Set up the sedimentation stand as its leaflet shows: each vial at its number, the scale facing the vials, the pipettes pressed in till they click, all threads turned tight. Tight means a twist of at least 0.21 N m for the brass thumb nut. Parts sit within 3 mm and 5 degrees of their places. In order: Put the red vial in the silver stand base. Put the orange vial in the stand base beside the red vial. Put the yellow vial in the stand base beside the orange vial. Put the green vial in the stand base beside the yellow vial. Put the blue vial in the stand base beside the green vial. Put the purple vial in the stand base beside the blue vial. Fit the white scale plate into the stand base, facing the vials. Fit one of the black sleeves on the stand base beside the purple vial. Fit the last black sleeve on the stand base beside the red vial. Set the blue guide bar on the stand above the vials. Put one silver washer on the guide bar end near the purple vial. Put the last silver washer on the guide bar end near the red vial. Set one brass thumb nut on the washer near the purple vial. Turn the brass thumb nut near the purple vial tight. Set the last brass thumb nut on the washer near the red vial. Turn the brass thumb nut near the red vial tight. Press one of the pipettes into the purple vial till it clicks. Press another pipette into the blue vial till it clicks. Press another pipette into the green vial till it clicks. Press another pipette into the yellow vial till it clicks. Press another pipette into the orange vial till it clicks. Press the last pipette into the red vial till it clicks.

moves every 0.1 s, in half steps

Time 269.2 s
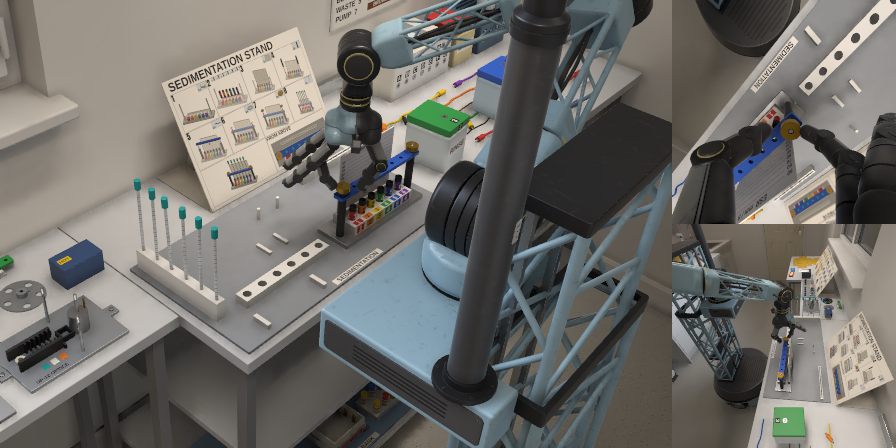C537 R520753621500600499400500502038t500471676i530622660m500532679r470625657e626638607

R514500527m500492499
R501500524m500491499
R479500521m500490498
R461502510m500490498e467506526
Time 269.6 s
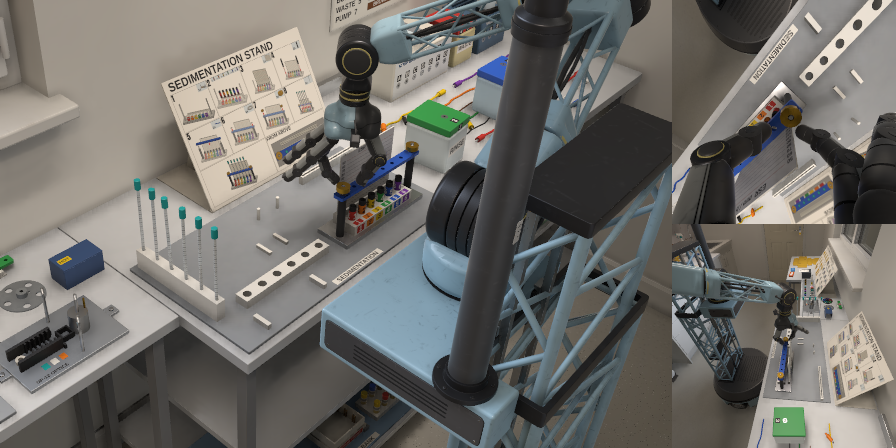C537 R519753626500600499400500503030t500471676i530622660m500524678r470625657e625639607

R456500497m500498500e463506526
R473500484m500503501e479500513
R497500476e498494498
R506500470m500503500e510494491
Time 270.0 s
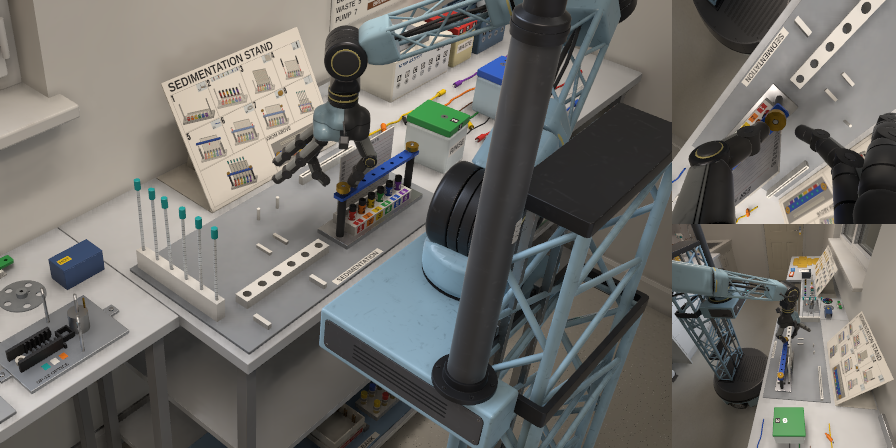C537 R515753623501600500400501502034t500468676i530622660m500526678r470625657e620639610

R504500466e508494494
R492502468e498494500
R484502473t500505499e488496505
R497500476e500496498
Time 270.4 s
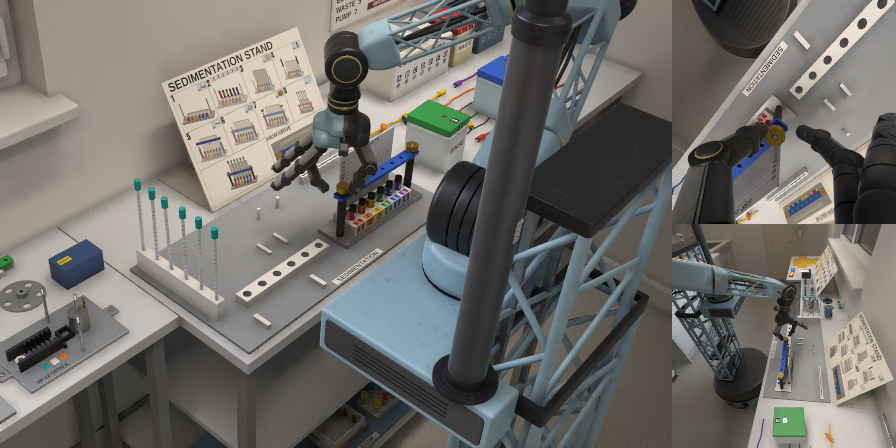C537 R514753617501600500400501502036t500467677i530622660m500527678r470625657e620638610

R517500479t500507498e519494485
R525500486e525496483
R516500493t500501500e516500491
hold
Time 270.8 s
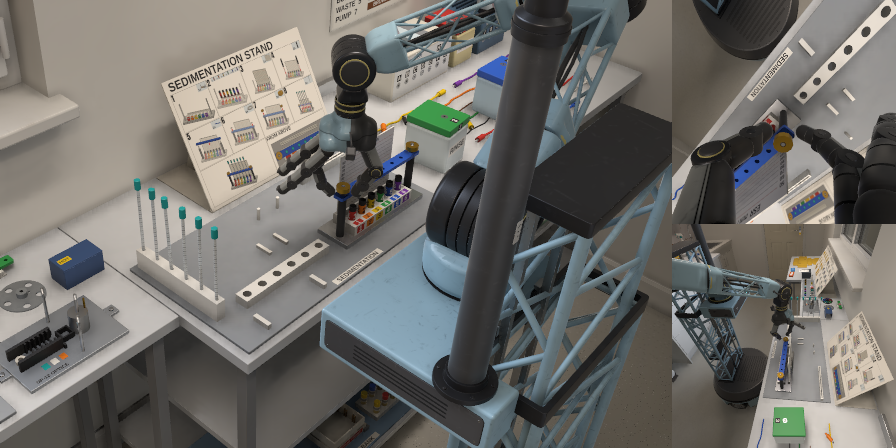C537 R517753614500600500400500502031t500472675i530622660m500527678r470625657e623637608

R500500500t500498501
hold
hold
R518500507
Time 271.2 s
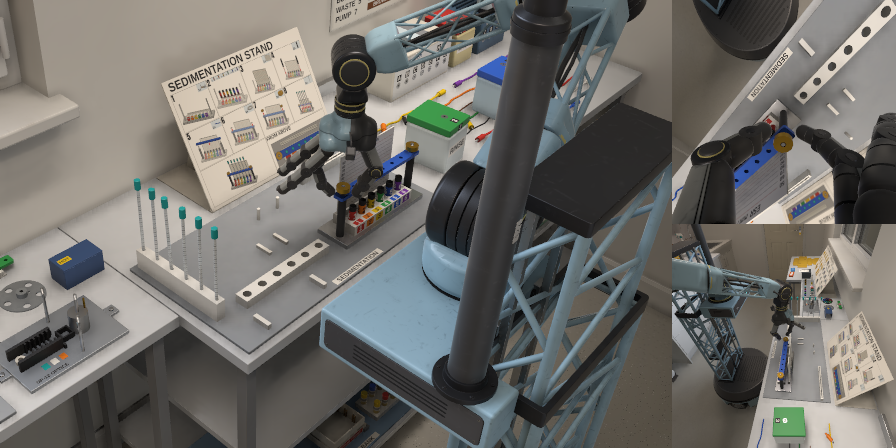C537 R518753614500600500400500502032t500471676i530622660m500527678r470625657e623637608

R533500516
R523500521
R499500522
R492502531e493510510
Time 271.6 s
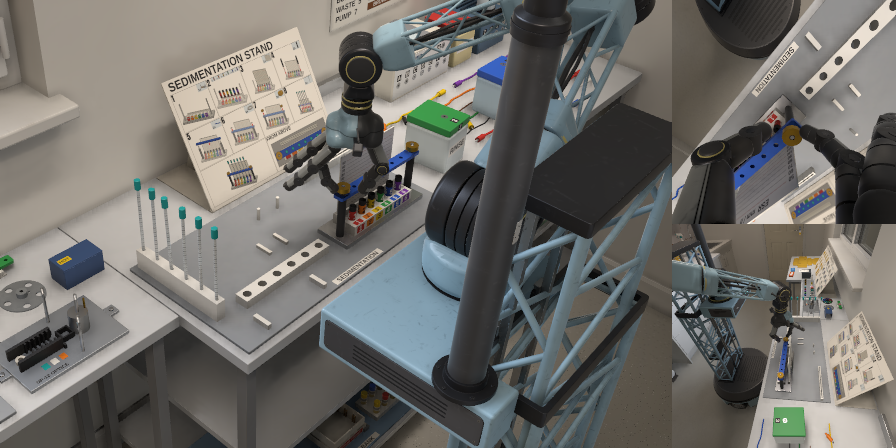C537 R520753618500600499400500502037t500471676i530622660m500532679r470625657e626637606

R500500532m500494499e500512506
R510500527m500493499
R511500523m500491499
R495500522m500489498
